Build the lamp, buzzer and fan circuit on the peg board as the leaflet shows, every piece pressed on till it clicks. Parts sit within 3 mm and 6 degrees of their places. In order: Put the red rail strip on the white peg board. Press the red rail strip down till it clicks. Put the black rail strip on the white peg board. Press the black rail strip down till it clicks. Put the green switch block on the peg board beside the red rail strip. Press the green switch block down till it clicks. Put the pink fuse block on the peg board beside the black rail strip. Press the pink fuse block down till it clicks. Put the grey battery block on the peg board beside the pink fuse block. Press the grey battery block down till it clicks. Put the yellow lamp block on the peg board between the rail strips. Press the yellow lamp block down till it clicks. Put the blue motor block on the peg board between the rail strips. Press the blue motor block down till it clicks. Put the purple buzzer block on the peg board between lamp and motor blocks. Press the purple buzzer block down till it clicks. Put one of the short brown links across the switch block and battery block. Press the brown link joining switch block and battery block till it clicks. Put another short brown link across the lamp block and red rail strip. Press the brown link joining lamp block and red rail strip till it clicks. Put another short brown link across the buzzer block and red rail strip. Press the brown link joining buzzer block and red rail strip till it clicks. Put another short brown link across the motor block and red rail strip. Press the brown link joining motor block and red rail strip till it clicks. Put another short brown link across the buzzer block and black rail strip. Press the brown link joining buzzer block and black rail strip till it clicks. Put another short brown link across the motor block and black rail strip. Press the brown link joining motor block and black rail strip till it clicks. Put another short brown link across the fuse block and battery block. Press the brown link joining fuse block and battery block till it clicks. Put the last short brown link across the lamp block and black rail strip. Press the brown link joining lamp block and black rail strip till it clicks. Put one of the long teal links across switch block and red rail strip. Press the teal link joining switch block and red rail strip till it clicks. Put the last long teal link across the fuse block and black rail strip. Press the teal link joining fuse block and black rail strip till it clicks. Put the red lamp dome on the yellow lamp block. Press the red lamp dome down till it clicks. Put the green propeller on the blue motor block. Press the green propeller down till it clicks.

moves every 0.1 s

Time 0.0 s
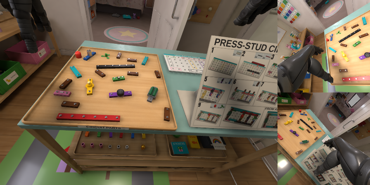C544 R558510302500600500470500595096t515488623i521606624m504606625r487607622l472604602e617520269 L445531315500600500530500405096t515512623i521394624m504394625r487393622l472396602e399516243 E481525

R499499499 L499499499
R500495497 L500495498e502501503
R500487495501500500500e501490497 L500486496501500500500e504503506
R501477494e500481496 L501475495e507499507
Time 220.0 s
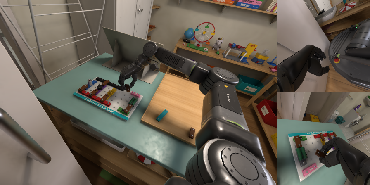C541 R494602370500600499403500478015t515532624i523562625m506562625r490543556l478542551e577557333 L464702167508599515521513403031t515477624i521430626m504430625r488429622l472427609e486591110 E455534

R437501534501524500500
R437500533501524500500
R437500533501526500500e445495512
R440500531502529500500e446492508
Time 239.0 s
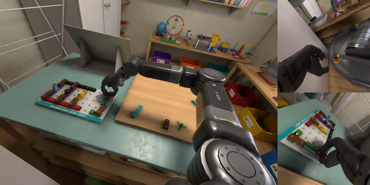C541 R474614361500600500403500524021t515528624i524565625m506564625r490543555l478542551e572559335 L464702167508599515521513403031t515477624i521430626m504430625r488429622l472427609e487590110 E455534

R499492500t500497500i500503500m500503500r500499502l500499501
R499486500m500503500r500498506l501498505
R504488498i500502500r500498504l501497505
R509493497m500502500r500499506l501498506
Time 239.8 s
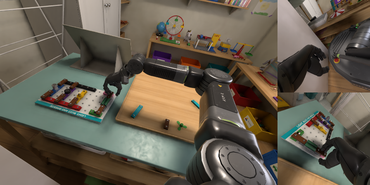C541 R479610360500600500403500524028t515526624i524568625m506569625r490540565l478539559e576558333 L464702167508599515521513403031t515477624i521430626m504430625r488429622l472427609e486590110 E455534

R500505500r500500501l501500501
R500507500
R499509500
R499511500i500501501m500500501
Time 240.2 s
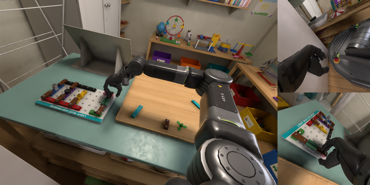C541 R478611360499600501403499524027t515525624i524567624m506568624r490540566l479539559e577559333 L464703167508598515521513403031t515477624i521430626m504430625r488429622l472427609e486591110 E455534

R500513500i500502501
R501515500
Ri500505502m500503502
hold
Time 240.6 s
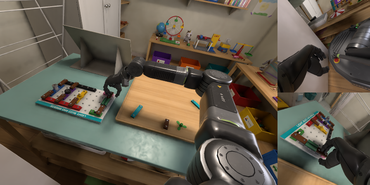C541 R478612361497600501403497524025t515525624i523565624m506566624r490540566l479539559e576559334 L464703168508598515521513403031t515477624i521430626m504430625r488429622l472427609e486591111 E455534

R502514500i500507502m501505502
Ri500508502
Rm501506502
R502509500i501509503m501506503
R502499500i501510503m501506503
R503489499t500499500i501511503m501507503
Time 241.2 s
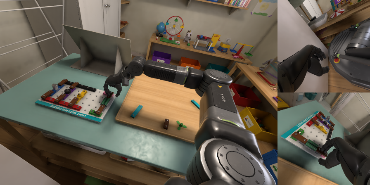C541 R478611361498600500403498524028t515525624i524568626m507569626r490540566l479539559e576559334 L464703168508598515521513403031t515477624i521430626m504430625r488429622l472427609e486591111 E455534

R504481498
R515478491i500498499m500500499
R533482482i499494498m499497498
R549489475500502499500m499496498
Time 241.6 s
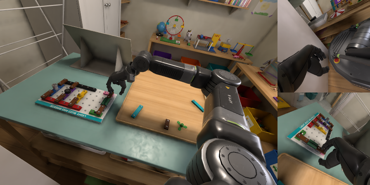C541 R486604356500600500403500524032t515525624i524572626m507572626r490540566l479539559e584557329 L465702167508599515521513403031t515477624i521430626m504430625r488429622l472427609e487590110 E455534

R556496472i500497499
R558499471500502500500
R557500471500502500500e550496448
R557501471499502499500
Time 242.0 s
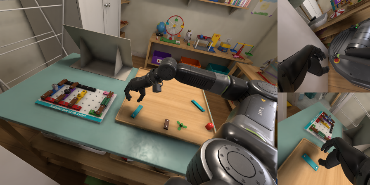C541 R507602346499600501404499527030t515525624i524569625m506569625r490540566l479539559e605554311 L464702167508599515521513403031t515477624i521430626m504430625r488429622l472427609e486590110 E455534

R557501471499502499500
R557500471499502499500
R557500471499502500500e529501426
R552501473499502500500e521505429
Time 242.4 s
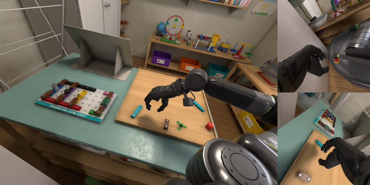C541 R534602333500600501405499530030t515525624i524569625m506569625r490540566l479539559e620553283 L464702167508599515521513403031t515477624i521430626m504430625r488429622l472427609e486590110 E455534

R545502477e513507438
R534504484500501499500e506504454
R521509490e502503471
R510509495499500499500
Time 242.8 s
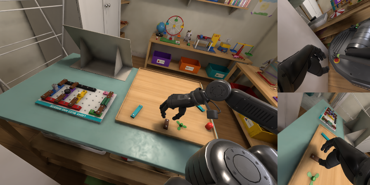C541 R549605326500600501405499532030t515525624i524569625m506569625r490540566l479539559e623556264 L464703168508599515521513403031t515477624i521430626m504430625r488429622l472427609e486591111 E455534

hold
hold
hold
R498505502
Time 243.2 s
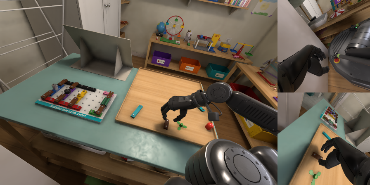C541 R550606325500600500405500532030t515525624i524569625m506569625r490540566l479539559e624556263 L464703168508599515521513403031t515477624i521430626m504430625r488429622l472427609e486591110 E455534

R497512503
R497518503
R498521502
R499519501
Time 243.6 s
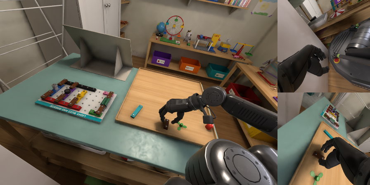C541 R549613326500600500405500532030t515525624i524569625m506569625r490540566l479539559e623556265 L464703167508599515521513403031t515477624i521430626m504430625r488429622l472427609e486591110 E455534

R499515501t500502500i500498500m500497500
R499508500t500504500i500496500m500495500
R499504500i500496500m500495500
R499501500t500504500i500495500m500495500
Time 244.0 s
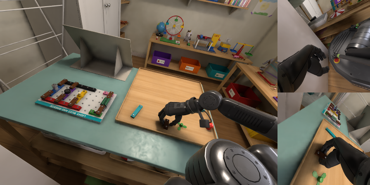C541 R549617326500600500405500532024t515527624i524567625m506566625r490540566l479539559e623556265 L464703167508599515521513403031t515477624i521430626m504430625r488429622l472427609e486591110 E455534

Rt500504500i500495500m500495500
Rt500504500i500495500m500495500
Rt500499500i500495500m500499500
Rt501504499i499498500m500498499
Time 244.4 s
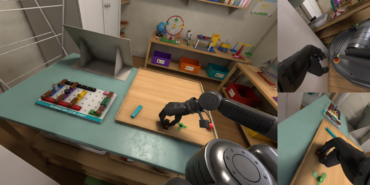C541 R549617326500600500405500532018t515529625i524561626m506561626r490540566l479539559e623556265 L464703168508599515521513403031t515477624i521430626m504430625r488429622l472427609e486591111 E455534

Rt501513496i499496498m500495497r500500498l500500498
Rt502521493i498494497m500492496r500500497
Rt502521493i499492497m499491496l501500497
Rt502519494i499491497r500500497
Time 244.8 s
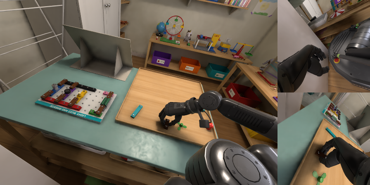C541 R549617326500600500405500532015t515531624i523562625m507561625r490540564l479539558e623556265 L464703167508599515521513403031t515477624i521430626m504430625r488429622l472427609e486591110 E455534

Rr500500497l501500497
Rr500500497
R499493500r500500497l500500498e500503496
R499483500r500500497l500500498e500502495
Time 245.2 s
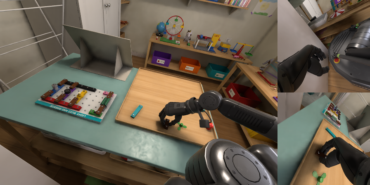C541 R549617326500600500405500532015t515531624i524561625m506561625r491540560l479539554e623556265 L464702167508599515521513403031t515477624i521430626m504430625r488429622l472427609e486591110 E455534

R490472503e500498504
R475464510e498495524
R457468517t501518494r499501498l500501499e493494548
R444481523500498500500e485495566
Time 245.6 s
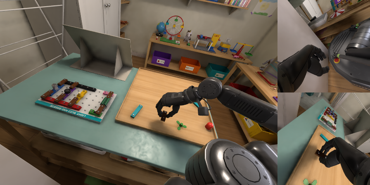C541 R540604330500600500405500532015t515531624i524561625m506561625r490540558l479540552e622555276 L464702168508599515521513403031t515477624i521430626m504430625r488429622l472427609e486590111 E455534

R438494525e476497573
R435498525500498500500r500502499l500501499e469500573
R436499525500498500500e461503569
R436500525501498500500
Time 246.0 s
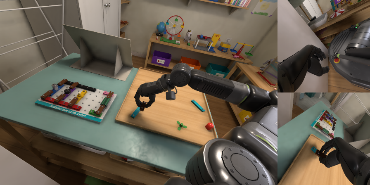C541 R515603340501600499404501529015t515531624i524561625m506561625r490542556l478541551e609555306 L464702167508599515521513403031t515477624i521430626m504430625r488429622l472427609e486591110 E455534

R435500525501498501500
R435500525501498501500
R435499526
R435499526501498500500
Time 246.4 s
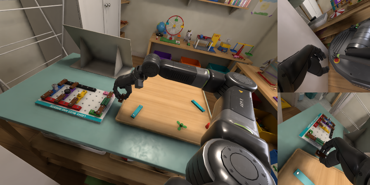C541 R492603348500600500403500526015t515531624i524561625m506561625r490542556l478541551e587556327 L464702167508599515521513403031t515477624i521430626m504430625r488429622l472427609e486591110 E455534

R436500526500498500500
R436500526501498500500e438501526
R437500526501498500500e437499520
R437499527501497500500e434500515
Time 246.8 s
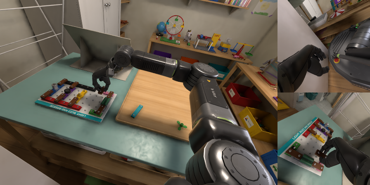C541 R465602358500600499403501523015t515531624i524561625m506561625r490542556l478541551e561557338 L465702167508599515521513403031t515477624i521430626m504430625r488429622l472427609e487590110 E455534

R442501525e439502508
R449506522501499501500e444504504
R463510516
R480515510
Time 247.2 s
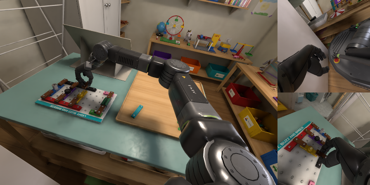C541 R442604367500600499402500521015t515531624i524561625m506561625r490542556l478541551e538558341 L465702167509599515521513403031t515477624i521430626m504430625r488429622l472427609e487590110 E455534

R493512506
R499507503501500500500
hold
hold
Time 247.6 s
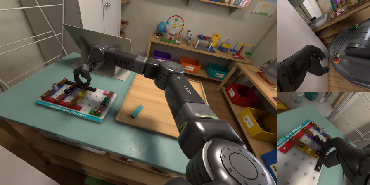C541 R439608369500600500402500521015t515531624i524561625m506561625r490542556l478541551e536560340 L465702167508599515521513403031t515477624i521430626m504430625r488429622l472427609e487590110 E455534

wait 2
R501501501501501501500
R502503502502501502500
R502507501
R501508501
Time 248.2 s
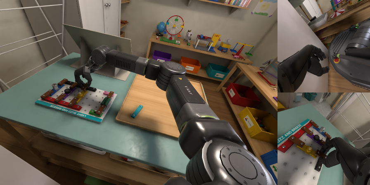C541 R439609370498600502402498521015t515531624i524561625m506561625r490542556l478541551e538561340 L465702167508599515521513403031t515477624i521430626m504430625r488429622l472427609e487590110 E455534

R500508500
R499506500
R499504500i498490496r500501499l500501500
R500503500
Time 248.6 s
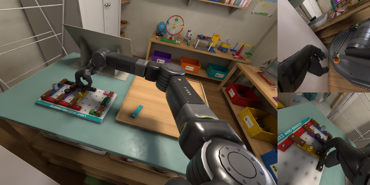C541 R439612370498600502402498521015t515531624i524561625m506561625r490542556l478541551e537562340 L465702167508599515521513403031t515477624i521430626m504430625r488429622l472427609e487590110 E455534

R500503500
R500503500
hold
R500502500
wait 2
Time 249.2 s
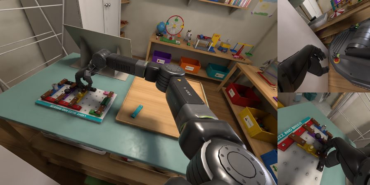C541 R439613370498600502402498521015t514531624i524561625m506561625r490543556l478542551e537562340 L465702167508599515521513403031t515477624i521430626m504430625r488429622l472427609e487590110 E455534

R500501500499500499500t501509498i499495499m500495499
R500500500498500498500t501500500i500500501m500499500
Rt500499500i500501500m500501500
R500500500t500499500i500501500m500502500
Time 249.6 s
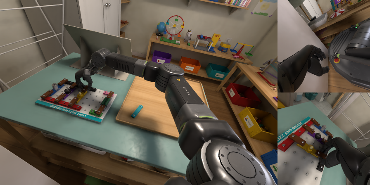C541 R439613370500600500402500521018t514529624i524562625m506562625r490543556l478542551e537562340 L465702167508599515521513403031t515477624i521430626m504430625r488429622l472427609e487590110 E455534

Rt500499499i500502499m500502499
Rt500499500m500502500
Rt500499500
R499498500t500497500i500503500m500504500r500499501l500500501
R499492501m500504500r500498504l501498503
R500487500i500503501r500499504l501497504
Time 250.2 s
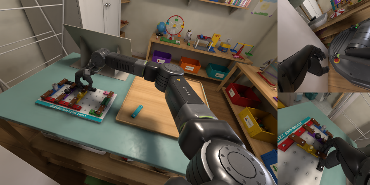C541 R439613370500600500402500521024t514527624i524565625m506566625r490542556l478542551e536562340 L465702167508599515521513403031t515477624i521430626m504430625r488429622l472427609e487590110 E455534

R506488499t501499501i500502501r500499507l500499504
R511493497r500499505l500499502
R512497498i500501500r500500504l500500502
R509500498r500500502
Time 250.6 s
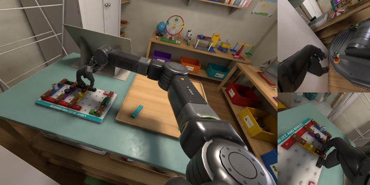C541 R443609369500600500402500521028t515525625i524568625m506568625r490541564l478539556e540561340 L465702167508599515521513403031t515477624i521430626m504430625r488429622l472427609e487590110 E455534

R505503499m501501500r500500502l501500502
R502504499
R500505500l500500502
R500507500l500500502
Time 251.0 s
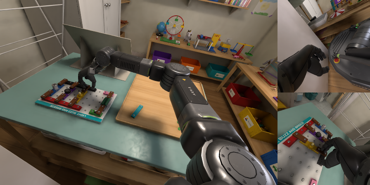C541 R444610369500600500402500521028t515525625i524568625m507569625r490541566l479539558e542561340 L465702167508599515521513403031t515477624i521430626m504430625r488429622l472427609e487590110 E455534

R499509500
R500512500e499501500
R501515500m500501501
R501516500i500502501
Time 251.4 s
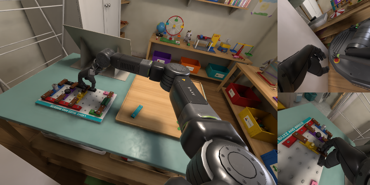C541 R443611369498600501402498522027t515525625i523567625m506567624r490541566l479539560e542561341 L464703167508598515521513403031t515477624i521430626m504430625r488429622l472427609e486591111 E455534

R502517500i500503502m500502502
Rm500503502
Ri501505502m500504502
Ri501506502
Rm500505502
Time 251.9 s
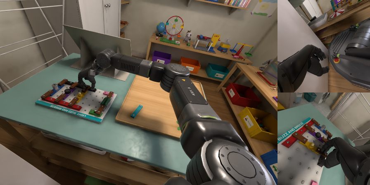C541 R443611370496600501402496522025t515525625i523565625m506566625r490541566l479539560e541562341 L464703168508598515521513403031t515477624i521430626m504430625r488429622l472427609e486591111 E455534

R502510500i501507502
R502499500i501508502m500506502
R504489499t500499500i502509502m500506502
R506480497i501507501m500505501
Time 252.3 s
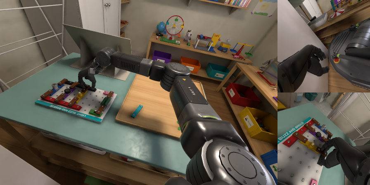C541 R445610368499600500402499521032t515525625i524572627m506572627r490541566l479539560e542561340 L465702167509599515521513403031t515477624i521430626m504430625r488429622l472427609e487590110 E455534

R520476491500502499500i500499499m500499499
R541482482500505499500i499496499m500497499
R557490477500508500500i499496499m500497499e562491491
R563496474500509500500
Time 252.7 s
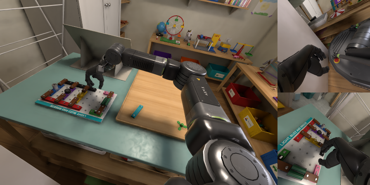C541 R459603363500600501404500528031t515525625i524571626m506570626r490541566l479539560e558557339 L465702167508599515521513403031t515477624i521430626m504430625r488429622l472427609e487590110 E455534

R566499472499509500500
R565501472499508499500
R565501473499508499500
R564500473499509499500
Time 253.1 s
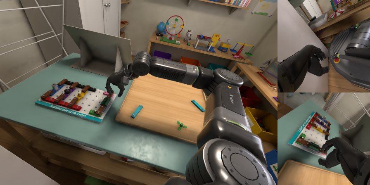C541 R483602353500600501407499538030t515525625i523570626m506570626r490541566l479539560e586556328 L464702167508599515521513403031t515477624i521430626m504430625r488429622l472427609e486590110 E455534

R560501474499509499500
R553502478499507500500
R541505483499505500500e537499461
R525509489
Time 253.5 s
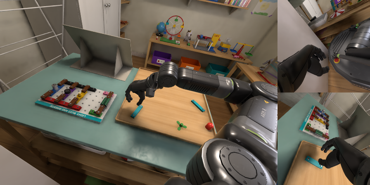C541 R507603343499600500413499548030t515524625i523570626m506570626r490541566l479539560e605555311 L464702167508599515521513403031t515477624i521430626m504430625r488429622l472427609e486591110 E455534

R512509495
hold
R500501500500500499500
hold
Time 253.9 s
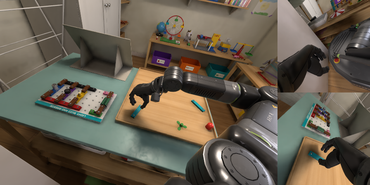C541 R512606341499600500413500549030t515525625i523570626m506570626r490541566l479539560e608555307 L464702167508599515521513403031t515477624i521430626m504430625r488429622l472427609e486590110 E455534

hold
R500506502
R500513503
R500519503
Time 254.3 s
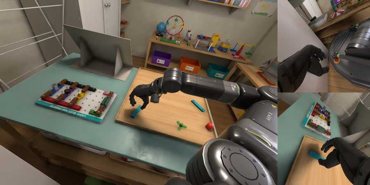C541 R512608341500600500413500549030t515525625i523570626m506570626r490541566l479539560e608555307 L464702167508599515521513403031t515477624i521430626m504430625r488429622l472427609e486590110 E455534

R499521502
R499520500
R499515500t500504500i500496500m500497500
R499508500t500506500i500494500m500494500
